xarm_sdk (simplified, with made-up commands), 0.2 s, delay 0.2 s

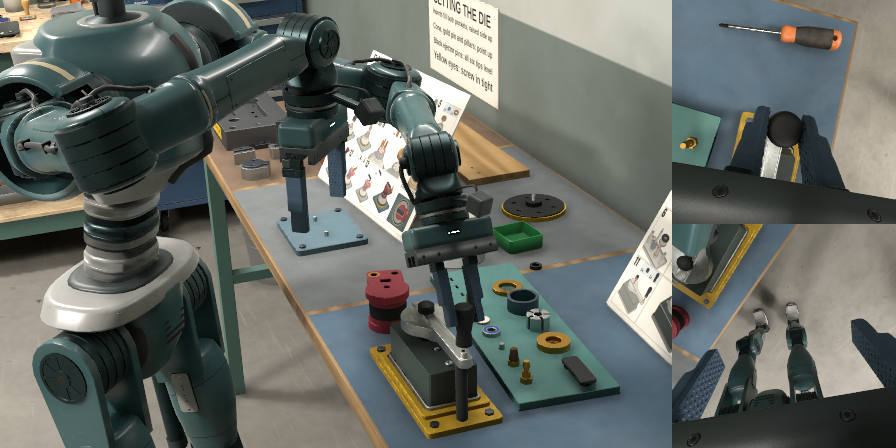R 393 -139 328, 0 0 -100, 0 -100 0, 110. L 564 -94 173, 30 -37 -88, -77 -63 0, 26. Base. Camera 914 -1287 832, -37 84 -39, 92 38 -6
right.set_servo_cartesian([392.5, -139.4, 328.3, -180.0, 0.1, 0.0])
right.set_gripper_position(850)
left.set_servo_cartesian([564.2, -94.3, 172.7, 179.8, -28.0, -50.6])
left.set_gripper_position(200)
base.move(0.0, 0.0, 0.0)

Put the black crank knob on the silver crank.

right.set_servo_cartesian([392.4, -139.6, 328.4, -180.0, 0.1, 0.0])
left.set_servo_cartesian([563.8, -94.2, 164.8, 180.2, -27.7, -50.8])
left.set_gripper_position(3)
base.move(-0.1, 0.1, 0.0)
